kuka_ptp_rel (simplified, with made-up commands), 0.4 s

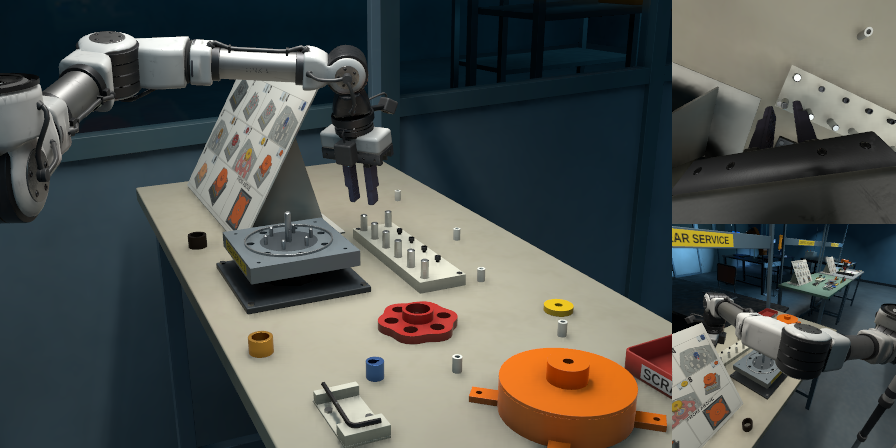R joints -65 102 96 87 -92 -79 -57, 807 235 82, 17 12 -98, 57 -82 0, 25. Torso joints 621. Base. Camera 266 -966 490, 36 87 -33, 92 -39 -3

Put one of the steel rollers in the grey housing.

PTP_REL {A1 0.11, A2 -1.13, A3 0.85, A4 0.09, A5 1.11, A6 0.87, A7 -0.30}
